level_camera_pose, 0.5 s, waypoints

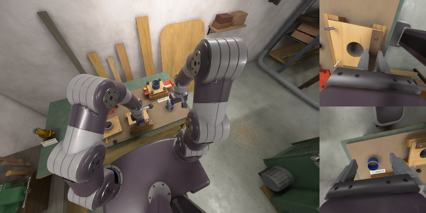R 107 581 377, 0 100 0, -93 0 -37, 94. L -128 673 302, 0 100 0, 37 0 -93, 25. Base. Camera 1612, 0 84 54, 100 0 0
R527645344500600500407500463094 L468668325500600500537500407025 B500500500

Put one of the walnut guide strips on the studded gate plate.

L468671325500600500537500407000
